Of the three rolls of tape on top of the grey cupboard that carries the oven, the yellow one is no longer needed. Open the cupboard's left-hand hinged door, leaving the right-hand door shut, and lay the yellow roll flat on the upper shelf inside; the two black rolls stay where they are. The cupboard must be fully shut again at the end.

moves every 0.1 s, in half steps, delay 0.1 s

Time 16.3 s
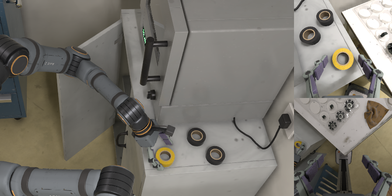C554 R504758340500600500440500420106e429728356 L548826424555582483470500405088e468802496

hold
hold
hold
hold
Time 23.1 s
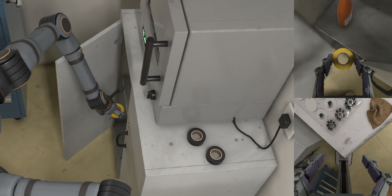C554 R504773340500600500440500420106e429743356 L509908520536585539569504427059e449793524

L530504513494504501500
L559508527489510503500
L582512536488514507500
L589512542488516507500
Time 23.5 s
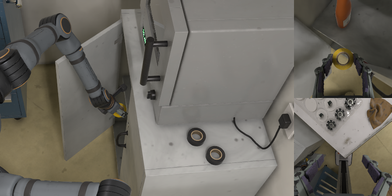C554 R504773340500600500440500420106e429743356 L513909522536586535567502426059e450794524

L587514542490514506500
L579520540495512503500
L570532535
L551550529504500493500
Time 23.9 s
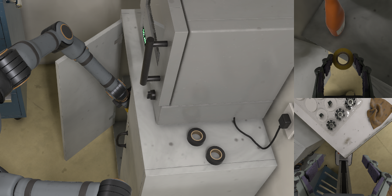C554 R504773340500600500440500420106e429743356 L528912529535590527561500421059e451802520

L529564524510492484500
L507566520515486479500
L496558517517484479500
L493546513514488485500
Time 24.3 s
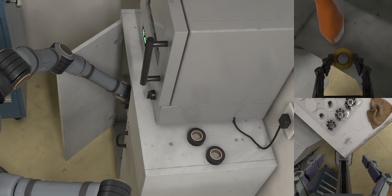C554 R504773340500600500440500420106e429743356 L535921534539587531563500422059e452817508

L495538505508492492500
L496530499
L497522497
hold
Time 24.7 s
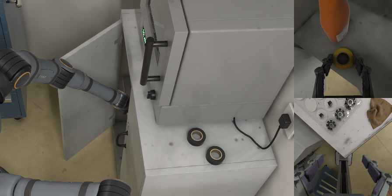C554 R504773340500600500440500420106e429743356 L534929536542582538567500426059e455824498

L496502499
hold
hold
hold
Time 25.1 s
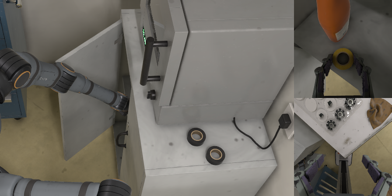C554 R504773340500600500440500420106e429743356 L534930536542582538567500426059e456825496

L498498500500500500518
hold
hold
hold
hold
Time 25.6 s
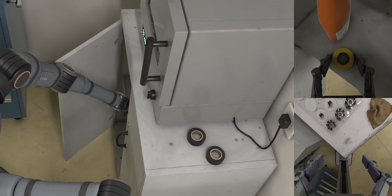C554 R504773340500600500440500420106e429743356 L534931536542582538567500426074e456825496

hold
L498494500
L498484501
L498472501502500499500
L504458507508502494500
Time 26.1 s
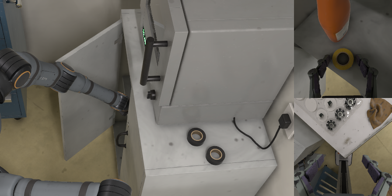C554 R504773340500600500440500420106e429743356 L534930536542582538567500426078e456825496

L509452514513502487500
L512458528522502478500
L506470534527500474500
L498482526532498469500
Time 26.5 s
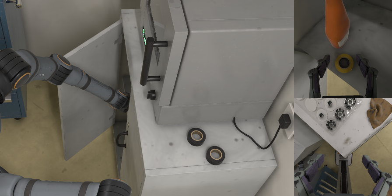C554 R504773340500600500440500420106e429743356 L536923539548575545567501426078e452822502

L489488512533498467500
L481484493535500465500
L468478478537502466500
L445478462537506468500
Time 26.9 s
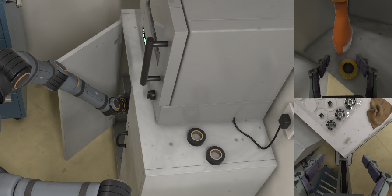C554 R504773340500600500440500420106e429743356 L534921541559557557568504427078e449827499

L420484450534510471460
L396494436529516474460
L384502427522520477460
L375506420517524479500
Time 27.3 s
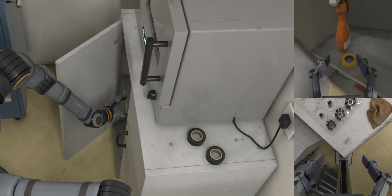C554 R504773340500600500440500420106e429743356 L522919533570536562564507424074e438831497

L373508420512526482460
L371506421510528484460
L370502423508528483460
L368498425506528483470
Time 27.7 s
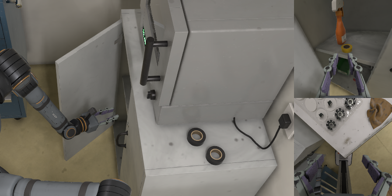C554 R504773340500600500440500420106e429743356 L502920520581524553553507416022e422833494

L366492426504528484500
L365488430503526486500
L361482436501526486500
L361476444501524488500
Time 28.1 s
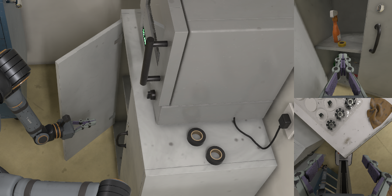C554 R504773340500600500440500420106e429743356 L481919508590516541541505409000e407833491

L359472454501524488500
L357464470500524490500
L356458490502524490500
L362450516502522492500
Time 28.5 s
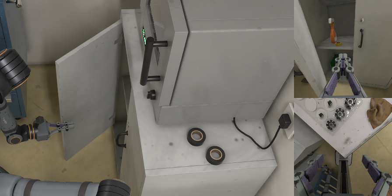C554 R504773340500600500440500420106e429743356 L458914501595510529529503404000e394829488

L373446541499522494500
L391440568499522496500
L412436592499522498500
L447436611499520498500
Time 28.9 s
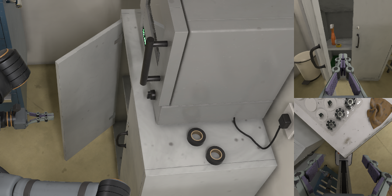C554 R504773340500600500440500420106e429743356 L438905507598508517517502401000e385821492

L481438623498518500500
L517446624498516500500
L542454617500514502500
L550466592500510502500
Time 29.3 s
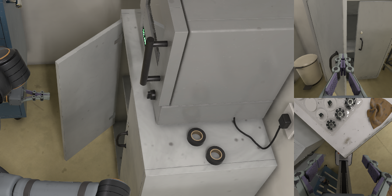C554 R504773340500600500440500420106e429743356 L435896527599508506506501400000e386814502

L544478566500506502500
L526488537
hold
hold
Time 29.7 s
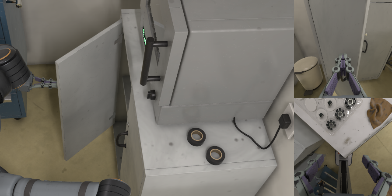C554 R504773340500600500440500420106e429743356 L442892537600509502501500400000e392811509

L500498500
hold
hold
hold
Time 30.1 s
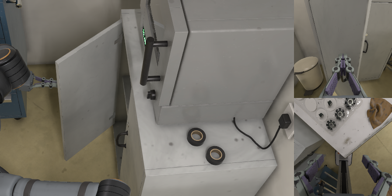C554 R504773340500600500440500420106e429743356 L443892538600509502502500400000e392811510

hold
hold
L498500500
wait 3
L507498489500496498500
L516498477499492498500
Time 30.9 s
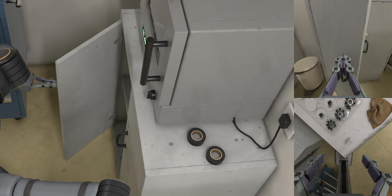C554 R504773340500600500440500420106e429743356 L443893538600509502502500400000e393811510

L527498465499488498500
L535498457500488500500
L542498453500492500500
L552498447
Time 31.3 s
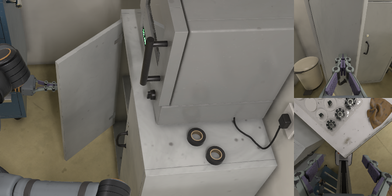C554 R504773340500600500440500420106e429743356 L447893533599508508508500400000e391809510

L566498440
L578496434500504500500
L590496433
L600496434
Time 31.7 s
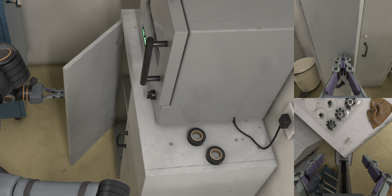C554 R504773340500600500440500420106e429743356 L457893524599508509509500400000e391808512

L607498440500504500500
L612496445500504500500
L612496453500506500500
L612496461
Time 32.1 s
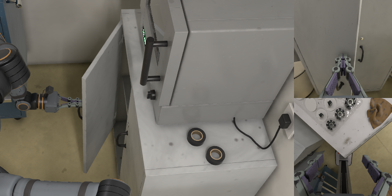C554 R504773340500600500440500420106e429743356 L474893514599508507507500400000e397809514

L608496471500504500500
L602498479
L592498487500502500500
L584498492500502500500
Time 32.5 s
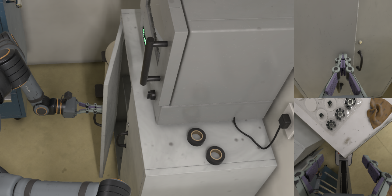C554 R504773340500600500440500420106e429743356 L493892509600508505505500400000e407812515

L573496495500502500500
L564496499500502500500
L553496501
L545498503
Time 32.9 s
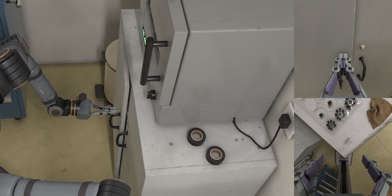C554 R504773340500600500440500420106e429743356 L506892508600508504504500400000e414815515

L534498502
L526498502500498500500
L518496502
L514496501500496500500
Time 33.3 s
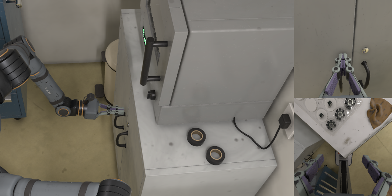C554 R504773340500600500440500420106e429743356 L513892508600508503503500400000e419816515

hold
hold
hold
hold
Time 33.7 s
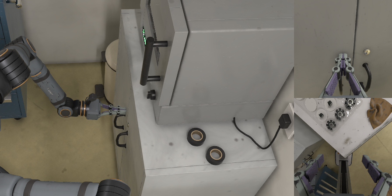C554 R504773340500600500440500420106e429743356 L514892508600508505505500400000e419816515

L490498500500500500540
L469496499500500500540
L435496497500500500540
L404494495500500500540
L384494495500500500540
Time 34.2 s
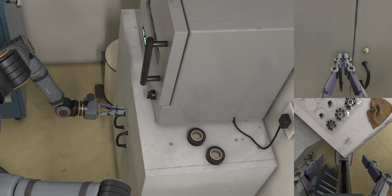C554 R504774340500600500440500420106e429743356 L511892508599509505505500400009e417815515

L382492496500500498540
L400494496500500498540
L429496497500500498540
L460496496498502500540
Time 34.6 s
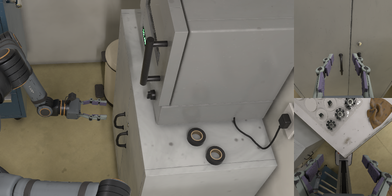C554 R504773340500600500440500420106e429743356 L492892507599509506506500400063e406812515

L482498498498502500529
hold
hold
hold
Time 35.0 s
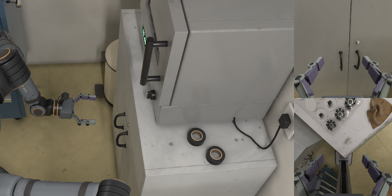C554 R504773340500600500440500420106e429743356 L488891507599509505505500400106e403811515

hold
hold
hold
hold
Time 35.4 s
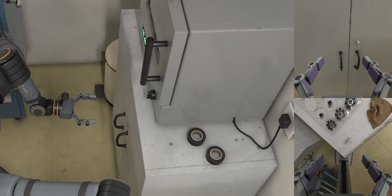C554 R504773340500600500440500420106e429743356 L488891507600509505505500400106e403811515

hold
hold
hold
hold
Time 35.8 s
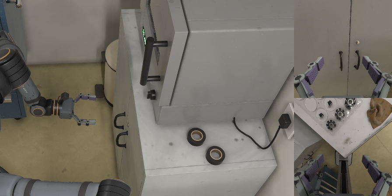C554 R504773340500600500440500420106e429743356 L488891507600509505505500400106e403811515

done
